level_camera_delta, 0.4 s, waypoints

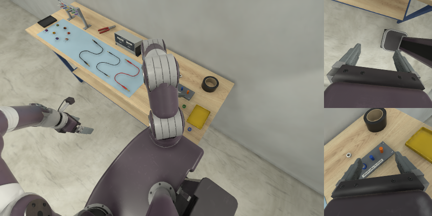R 120 785 524, 71 63 31, 37 5 -93, 94. L -385 647 220, 18 97 16, 83 -6 -56, 94. Camera 879, 0 90 44, 100 0 0

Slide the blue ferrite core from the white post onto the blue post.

R442506542500456494500 L500500500500500500500
